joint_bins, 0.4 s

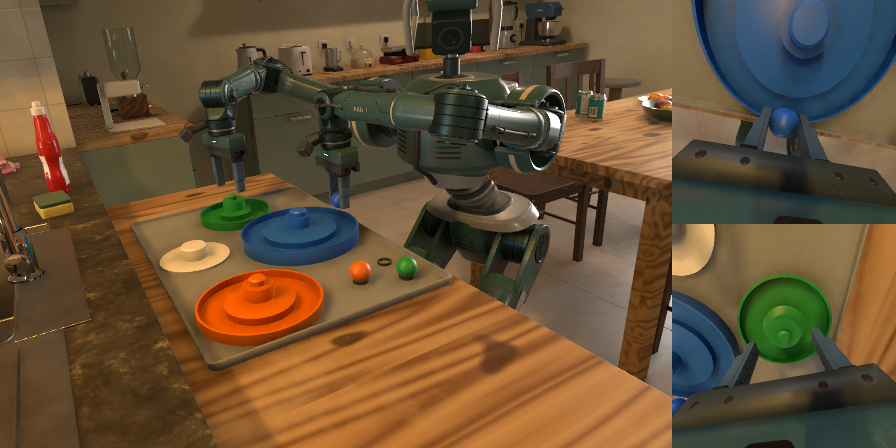R joints 129 58 -123 98 -70 88 -146, 454 -327 93, 0 0 -100, 1 -100 0, 74. L joints 105 4 -90 99 105 -89 80, 344 -71 72, 1 0 -100, -25 -97 0, 36. Torso joints 244. Base. Camera 1079 711 454, -63 -68 -38, -71 70 -7

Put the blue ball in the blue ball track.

128 128 128 128 128 128 128 172 125 127 125 128 124 131 128 73 128 128 128 128
